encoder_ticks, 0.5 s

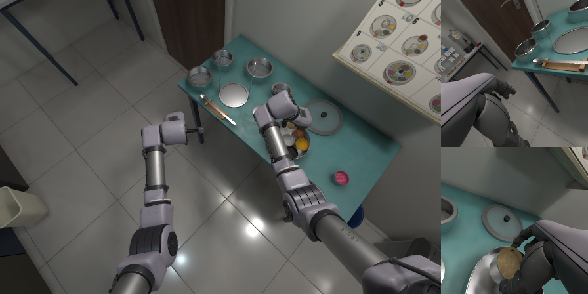R joints 25 3 62 -34 -90 94, 525 -406 905, 0 0 -100, -8 -100 0, 35, tips 15 12 125, 23 78 126, 5 45 63, -12 43 56, -28 40 51. L joints 26 -13 63 164 53 -172, 622 36 893, 0 1 -100, -100 -1 0, 96, tips 15 12 123, 26 -105 124, 5 -106 125, -16 -106 122, -40 -102 103. Torso joints 587. Base. Camera 214 -15 1675, 35 -9 -93, -26 -97 0
2328,2083,2756,1661,1029,3119,35,15,12,125,23,78,126,5,45,63,-12,43,56,-28,40,51,2348,1904,2766,3911,2654,86,96,15,12,123,26,-105,124,5,-106,125,-16,-106,122,-40,-102,103,587,0,0,2048

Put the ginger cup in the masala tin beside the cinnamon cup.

2360,2071,2681,1647,1061,3152,20,17,26,124,22,65,123,5,45,63,-12,42,56,-27,40,51,2348,1904,2766,3912,2654,86,96,15,12,123,26,-105,124,5,-106,125,-16,-106,122,-40,-102,103,587,0,0,2048
